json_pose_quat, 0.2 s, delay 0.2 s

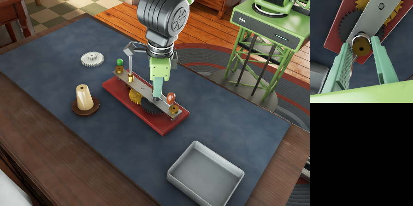R 906 61 98, 0 0 -100, -69 -72 0, 33. Camera 1302 413 606, -51 -46 -73, -71 71 5
{"arm": {"position": [0.906, 0.061, 0.098], "rotation": [0.001, 0.928, -0.371, 0.000], "gripper": 0.033}}

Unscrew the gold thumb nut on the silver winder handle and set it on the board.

{"arm": {"position": [0.905, 0.061, 0.097], "rotation": [0.001, 0.756, -0.655, 0.000]}}
